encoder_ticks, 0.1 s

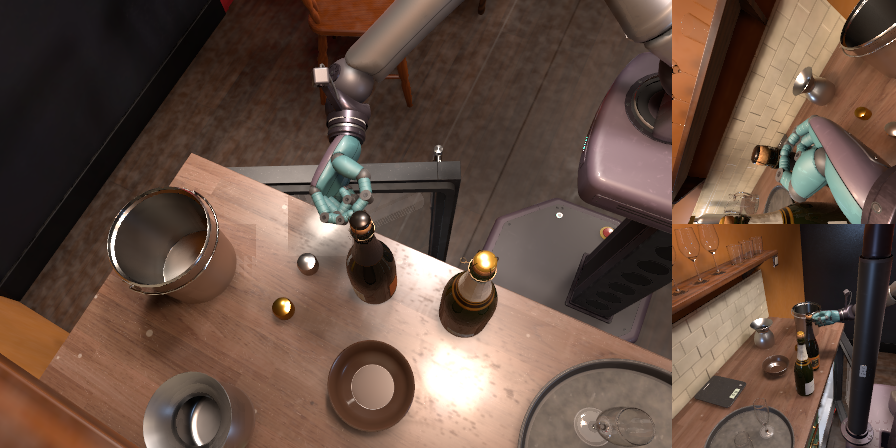R joints 0 54 36 86 62 66 -22, 414 412 1198, -85 52 6, 48 82 -30, 0, tips 17 40 106, 19 51 108, 7 43 64, -9 41 58, -21 40 52. Torso joints 806. Camera 229 628 1855, 29 -27 -92, -88 -46 -14
2046,2668,2454,3025,2758,2795,1792,0,17,40,106,19,51,108,7,43,64,-9,41,58,-21,40,52,806

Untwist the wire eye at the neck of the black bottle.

2078,2751,2521,3006,2796,2820,1487,0,21,58,94,24,32,92,7,44,63,-10,42,57,-21,41,52,806
